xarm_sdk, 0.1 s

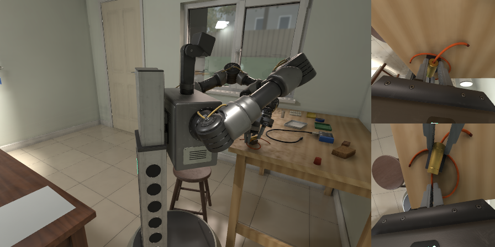R 420 40 35, 21 21 -95, 70 -71 0, 4. L 505 78 39, -37 -12 -92, 30 -95 0, 25. Base. Camera -201 -798 459, 28 90 -32, 96 -29 3
right.set_servo_cartesian([420.0, 39.7, 34.7, 180.0, -17.3, 44.6])
right.set_gripper_position(30)
left.set_servo_cartesian([505.0, 77.8, 38.9, 180.0, 23.0, 17.3])
left.set_gripper_position(190)
base.move(0.0, 0.0, 0.0)

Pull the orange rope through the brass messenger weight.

right.set_servo_cartesian([426.0, 50.1, 36.7, 180.0, -15.9, 27.6])
right.set_gripper_position(4)
left.set_servo_cartesian([505.1, 77.8, 38.8, 180.0, 23.1, 17.3])
left.set_gripper_position(3)
base.move(-0.3, 0.0, 0.0)
